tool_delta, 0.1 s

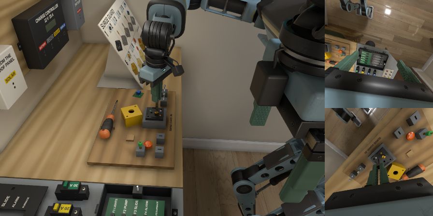R -8 468 650, 0 100 0, -54 0 -84, 7. L 143 227 209, 0 100 0, -1 0 -100, 110. Base. Camera 578, 1 62 79, 100 -2 0

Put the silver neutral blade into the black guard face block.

R501499504500500500493 B500500500
